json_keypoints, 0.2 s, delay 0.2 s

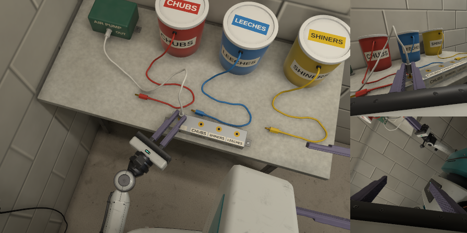R 272 -202 357, 16 99 -7, -91 12 -39, 128. L 493 77 68, 83 -56 3, -56 -83 -1, 16. Base. Camera 122 62 1065, 35 3 -94, 9 -100 0
{"right": {"points": [253.8, -320.2, 365.0, 340.0, -210.6, 385.6, 204.9, -193.4, 327.8]}, "left": {"points": [392.9, 143.9, 64.2, 482.6, 62.2, 67.7, 502.7, 92.3, 67.9]}, "base": [0.0, 0.0, 0.000]}

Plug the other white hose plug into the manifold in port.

{"right": {"points": [255.2, -320.3, 364.5, 341.5, -210.7, 384.9, 206.2, -193.4, 327.3]}, "left": {"points": [392.9, 144.3, 52.6, 487.0, 69.2, 52.4, 498.2, 85.9, 52.6]}}
